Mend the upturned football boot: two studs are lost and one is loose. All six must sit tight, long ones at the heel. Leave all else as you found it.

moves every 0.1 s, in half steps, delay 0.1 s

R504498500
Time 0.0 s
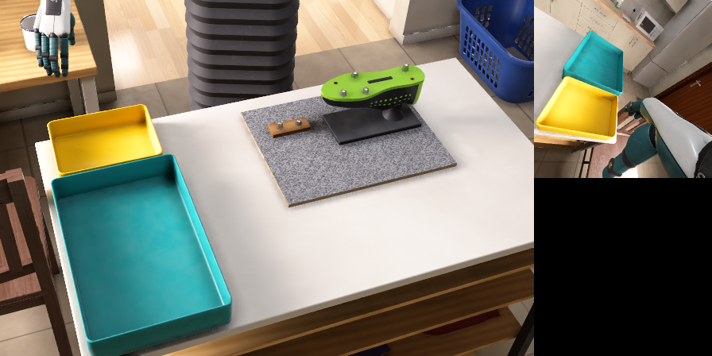C546 R397759598500600500499500400096t515488623i521606624m504606625r487607622l472604602e381735698

Rm500498500
Ri498500500m500481499r500489501l500498501
R502496500i496500500m500456485r500458494l502476507
Ri495500500m502444462r502436467l506446496
Rm502458456r503448447l507438468
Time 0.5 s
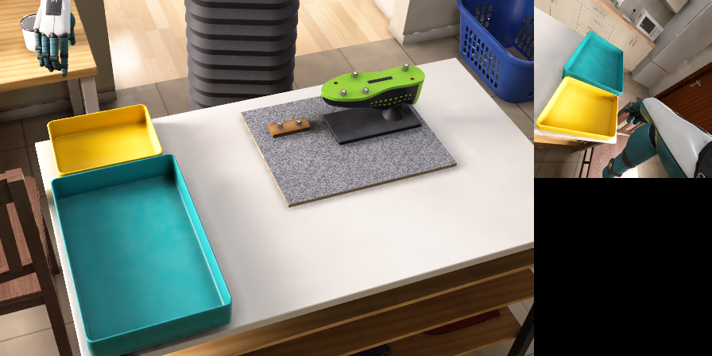C546 R397759598500600500499500400081t515488623i517606624m504562610r488564614l474578609e381734698

Ri498500500m502481468r502475456l504461454
Rl502488462
Rm500499494l500500484
Rt500501500i499499500m500500495r500501495l501501494
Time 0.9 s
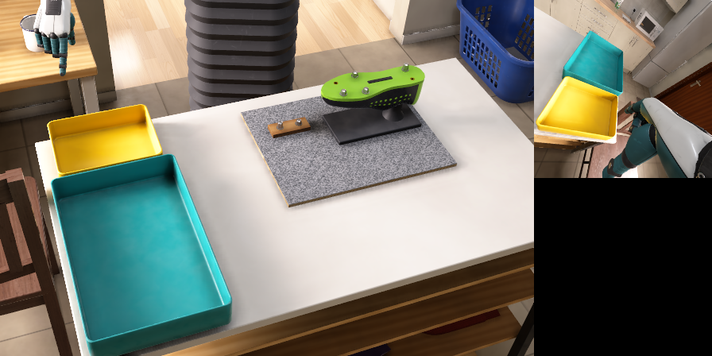C546 R397759598500600500499500400071t515488623i516605624m506543578r490539571l479539562e381734698

R504492498500498500500t500510501i499492501
R503484494500496500500t500508502i500493502
R505482488500490500500t500522503i500479503m500500497r500500497l500500498
R508486479500482500500t500507500i500493500m501500500r500500499l500499500
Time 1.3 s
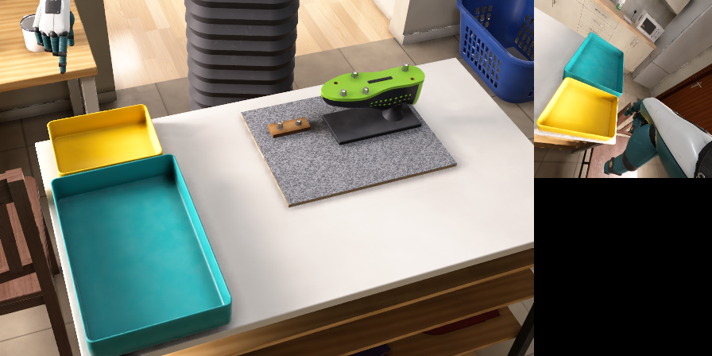C546 R397757597500600500502500400056t515498625i515595626m506544574r490540566l479539559e381735697

R510490471500472500500t500508499i500492499m500500501l500500501
R511492465500466500500t500498499i500502499m500500501l500500501
R511494461500464500500t500516499i501483499m500500498r500501498l500501498
R513496461500462500500t500504500i500495500m500500501r500500501l501500500
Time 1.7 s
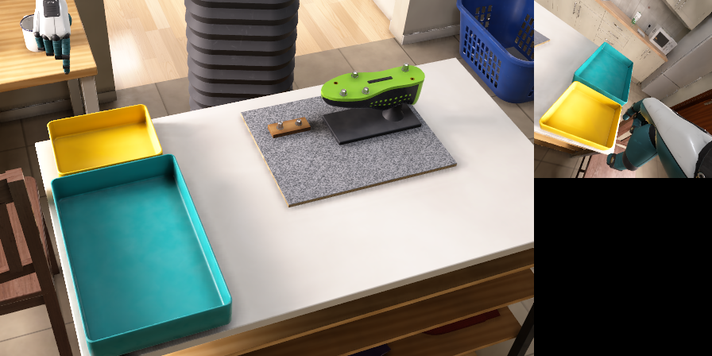C546 R399756591500600500523500403042t515507625i515586626m506544574r490540565l478539559e388741687

R513496463500462502500t500509499i500492499m500500501r500500501l500500501
R513496463500464502500t500511499i500490499m500500499r500500499l501500500
R511496463498464500500t501524496i502476496m500500497r500500497l500500497
R511496463498462500500t500503500i500496500m500500501r500500501l501500500
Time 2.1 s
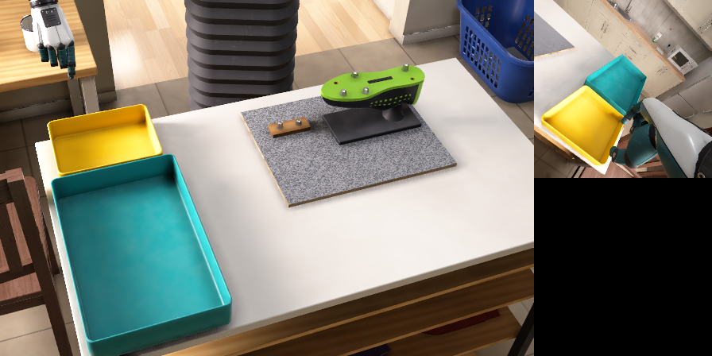C546 R401756583500600500547500412017t515524624i516569624m506543572r490540564l479539558e396744673

R511496465500462500500t499500501i499499501m500500502r500500502l500500501
R513496463500462500500t499497501i499502501m500500502r500500502
R511496463500464500500t501514497i502486496m500500498r500501498l500500499
R511494463498464500500t500503500i500499500m500501500r500501500l500500501
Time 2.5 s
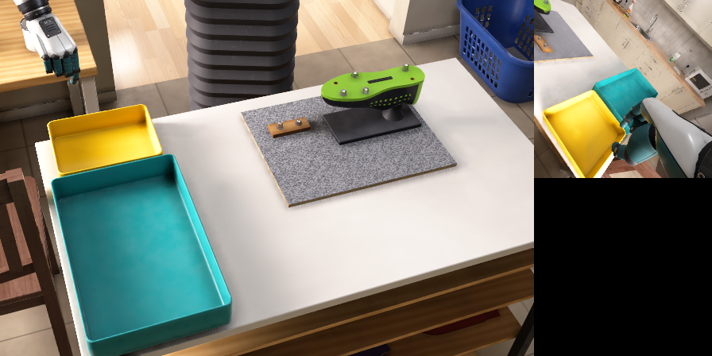C546 R402756575500600500569500427011t515527624i516564624m506543574r490540566l479539559e404741660

R511494465498464502500t502515496i502486496m500500499r500500499l500500499
R511496465498462502500t500497501i499505502m500500501r500500501l500500501
R511496469500466500500t501512497i501489497m500500499r500500499l500500499
R510496475500472500500t499492503i498509503m500500501r500500501l500500501
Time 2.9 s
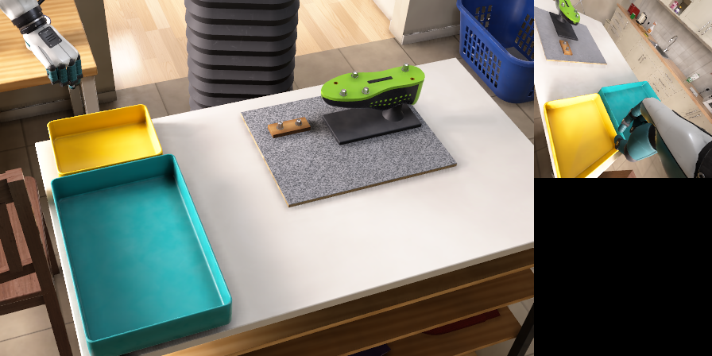C546 R404756568500600500585500447001t516535622i516559624m506544573r490540565l478539559e411733647

R509494483500480502500t499493502
R507494489498486502500
R506494496500492500500
R504496500500496500500
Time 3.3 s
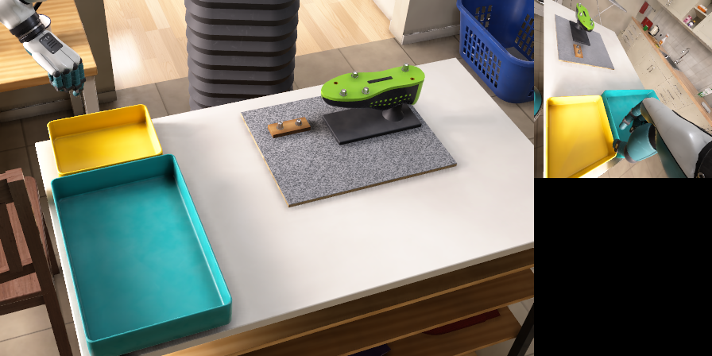C546 R405756565500600500590500457011t515528624i515565626m506544574r490540566l478539560e415727641

hold
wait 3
R502496504
R503494506
hold
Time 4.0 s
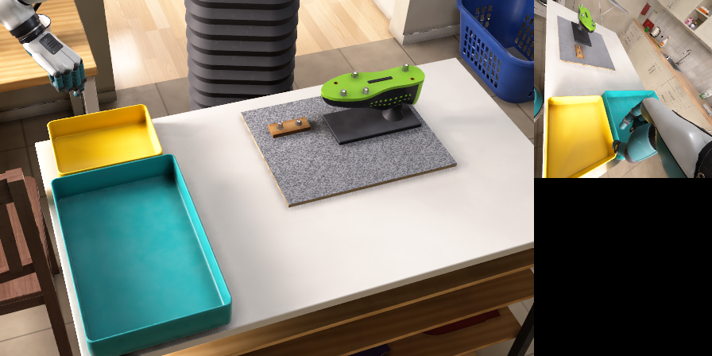C546 R405756565500600500590500457012t515528624i515565626m506544574r490540566l478539560e415727641

R502494504
hold
hold
B500501501
B498506504
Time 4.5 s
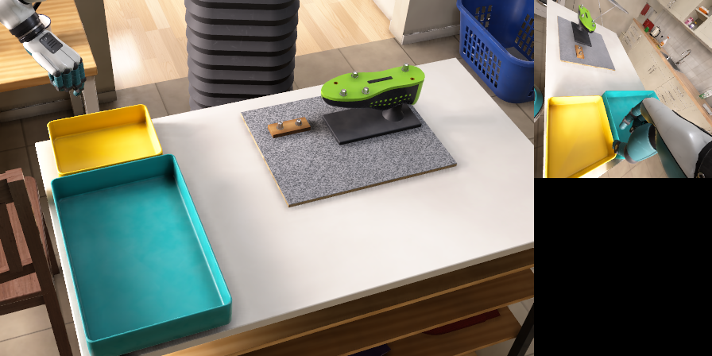C546 R405756565500600500590500457012t515528624i515565626m506544574r490540566l478539560e415727641

B495512508
B492519513
B490526517
B487533521
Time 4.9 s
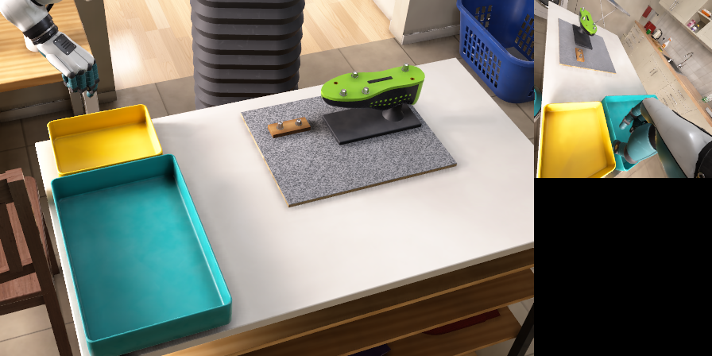C546 R417756564500600500592500460012t515528624i515565626m506544574r490540566l478539560e425728641

B484539525
B482544529
B480548532
B478551535
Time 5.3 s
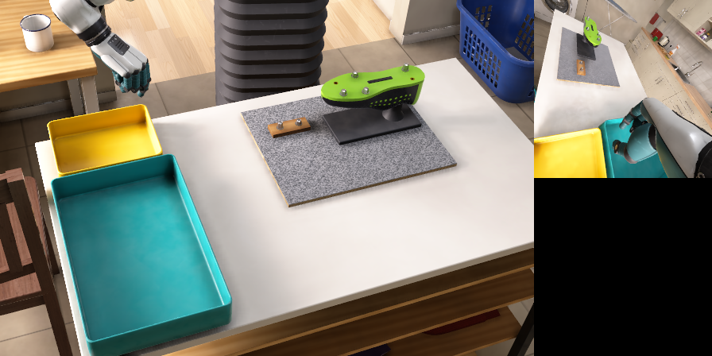C546 R448756566500600500595500468012t515528624i515565626m506544574r490540566l478539560e448727643

B477554537
B476557538
B476558539
B475559539
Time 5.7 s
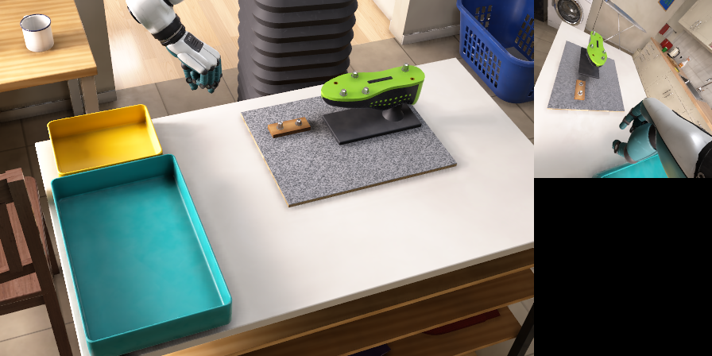C546 R487756571500600500598500479012t515528624i515565626m506544574r490540566l478539560e479727648

B476558539
B476557538
B477555537
B478553535
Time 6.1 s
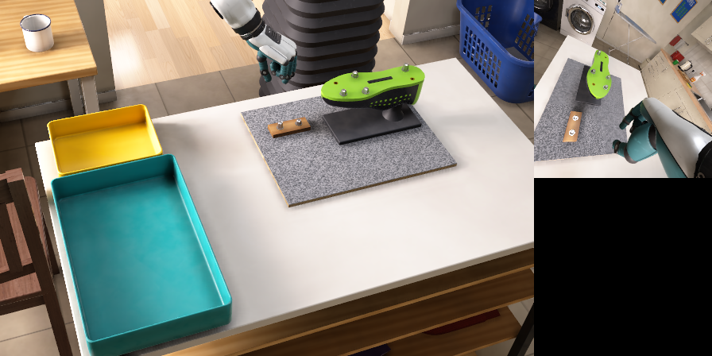C546 R526756581500600500599500490012t515528624i515565626m506544574r490540566l478539560e509727656

B480549533
B482544529
B484538526
B487532522
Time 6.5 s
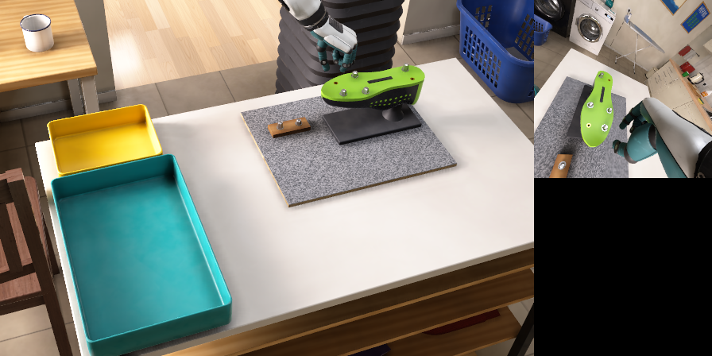C546 R556755592500600500600500498012t515528624i515565626m506544574r490540566l478539560e533727665

B489527518
B492521513
B495513509
B498506504
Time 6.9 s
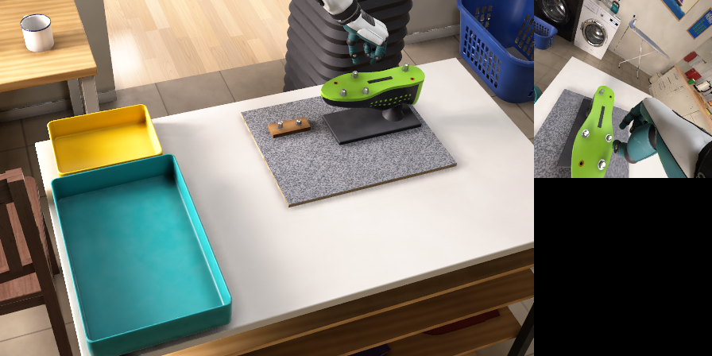C546 R570755598500600500600500503012t515528624i515565626m506544574r490540566l478539560e544727670

hold
hold
hold
hold
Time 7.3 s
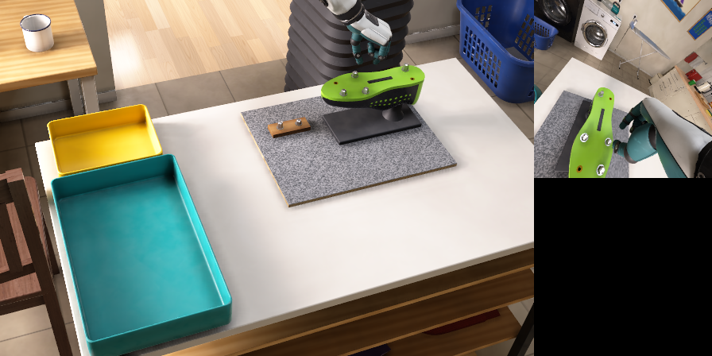C546 R570756598500600500600500503012t515528624i515565626m506544574r490540566l478539560e544727671

hold
hold
hold
hold
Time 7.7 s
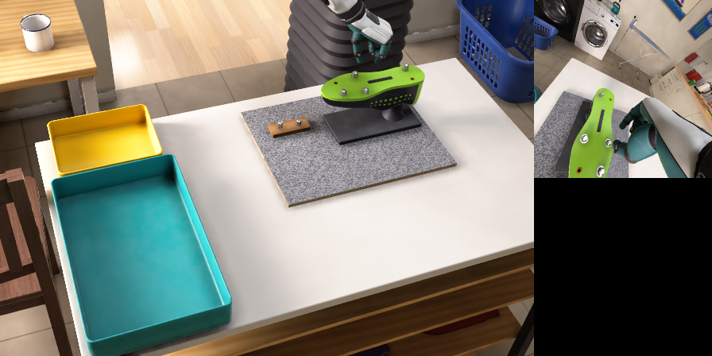C546 R571756599500600500600500503012t515528624i515565626m506544574r490540566l478539560e544727671

R497504512500496500500
R492512525500490500500
R485524539500484500500
R480532548500480500500
